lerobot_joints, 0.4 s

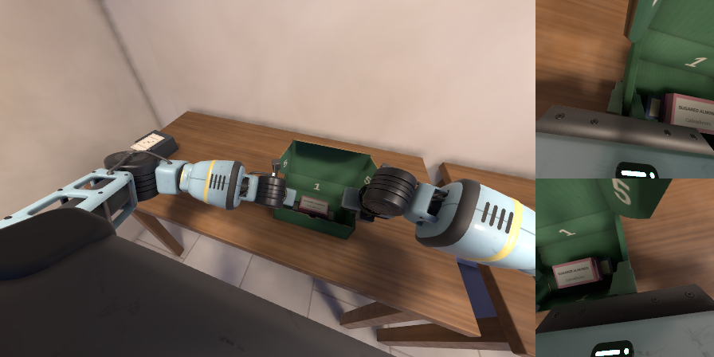R joints 97 33 -86 109 52 -85 75, 526 -117 92, 41 -1 -91, 2 -100 2, 0. L joints 90 32 -91 107 31 -78 84, 545 115 36, 59 2 -81, 2 -100 0, 9. Torso joints 435. Base. Head 20 48. Camera 169 27 544, 63 23 -74, 34 -94 0
{"right_j1.pos": 97.2, "right_j2.pos": 32.5, "right_j3.pos": -85.8, "right_j4.pos": 109.2, "right_j5.pos": 51.7, "right_j6.pos": -85.0, "right_j7.pos": 75.5, "right_grip.pos": 0, "left_j1.pos": 89.9, "left_j2.pos": 31.7, "left_j3.pos": -90.9, "left_j4.pos": 107.2, "left_j5.pos": 30.7, "left_j6.pos": -78.1, "left_j7.pos": 84.2, "left_grip.pos": 8, "t1.pos": 434.5, "forward.pos": 0.0, "left.pos": 0.0, "turn_left.pos": 0.0, "pan.pos": 20.0, "tilt.pos": 47.9}

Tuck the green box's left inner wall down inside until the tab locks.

{"right_j1.pos": 96.7, "right_j2.pos": 32.3, "right_j3.pos": -86.2, "right_j4.pos": 108.1, "right_j5.pos": 52.0, "right_j6.pos": -84.6, "right_j7.pos": 75.0, "right_grip.pos": 0, "left_j1.pos": 88.6, "left_j2.pos": 31.2, "left_j3.pos": -92.1, "left_j4.pos": 104.8, "left_j5.pos": 28.9, "left_j6.pos": -76.1, "left_j7.pos": 84.7, "left_grip.pos": 6, "t1.pos": 432.5, "forward.pos": 0.0, "left.pos": -0.1, "turn_left.pos": 0.0, "pan.pos": 20.0, "tilt.pos": 47.9}
